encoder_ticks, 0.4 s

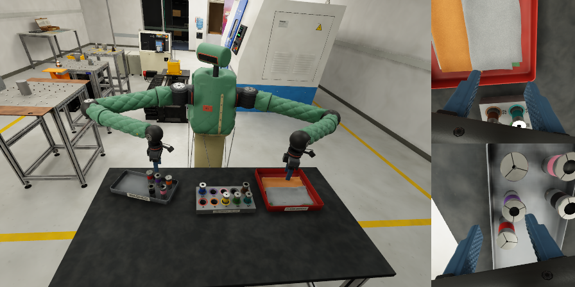R joints 80 69 -81 131 87 -92 -27, 576 -316 992, 0 0 -100, 100 -3 0, 54. L joints 86 66 -79 115 91 -96 -56, 687 367 1058, 1 0 -100, 97 -26 1, 56. Torso joints 674. Base. Camera 1454 -88 1747, -83 8 -56, 4 100 7
2955,2836,1128,3535,3034,1004,1740,54,3023,2795,1145,3360,3080,952,1415,56,674,0,0,2048

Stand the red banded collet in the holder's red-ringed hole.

2926,2895,1125,3530,3013,1031,1676,54,3023,2794,1145,3359,3079,951,1415,56,673,0,0,2048
